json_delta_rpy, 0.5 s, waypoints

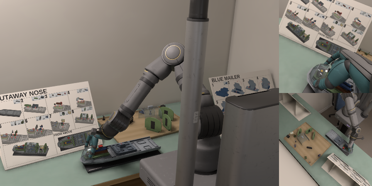R 384 310 63, 1 41 -91, 100 0 1, 31, tips 13 8 105, 13 66 105, 5 37 53. Base. Camera -663 618 710, 84 -43 -34, -45 -89 2

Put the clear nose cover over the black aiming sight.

{"arm": {"position": {"x": -0.2, "y": -0.3, "z": -1.5}, "grip": 0.43, "thumb": {"thumb_x": 0.3, "thumb_y": -2.9, "thumb_z": 0.0}, "index": {"index_x": 0.3, "index_y": 2.7, "index_z": 0.3}, "middle": {"middle_x": 0.0, "middle_y": 0.0, "middle_z": -0.1}}, "base": {"forward": 0.0, "left": 0.1, "turn_left": 0.0}}
